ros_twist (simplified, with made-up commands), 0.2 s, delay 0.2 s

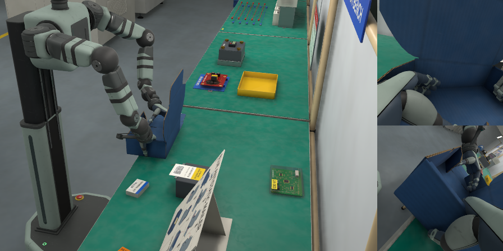R 438 -133 14, 2 1 -100, 0 100 1, 3, tips 13 33 103, 18 48 104, 3 49 104, -10 50 101. L 432 72 41, 3 -90 -44, -100 -3 0, 81, tips 12 10 103, 18 -89 104, 4 -90 105, -11 -90 102. Base. Camera 932 -1543 940, -20 86 -47, 97 23 2

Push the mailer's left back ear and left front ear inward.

right_twist: {linear: {x: -0.001, y: 0.003, z: -0.001}, angular: {x: 0.01, y: 0.00, z: 0.02}}
right_gripper: {position: 0.000}
right_thumb: {thumb_x: 0.000, thumb_y: 0.000, thumb_z: 0.000}
right_index: {index_x: 0.000, index_y: 0.000, index_z: 0.000}
right_middle: {middle_x: 0.000, middle_y: 0.000, middle_z: 0.000}
right_ring: {ring_x: 0.000, ring_y: 0.000, ring_z: 0.000}
left_twist: {linear: {x: -0.003, y: 0.138, z: 0.000}, angular: {x: 0.00, y: 0.00, z: 0.00}}
left_gripper: {position: 0.081}
left_thumb: {thumb_x: 0.000, thumb_y: 0.000, thumb_z: 0.000}
left_index: {index_x: 0.000, index_y: 0.000, index_z: 0.000}
left_middle: {middle_x: 0.000, middle_y: 0.000, middle_z: 0.000}
left_ring: {ring_x: 0.000, ring_y: 0.000, ring_z: 0.000}
cmd_vel: {linear: {x: 0.000, y: 0.000}, angular: {z: 0.00}}
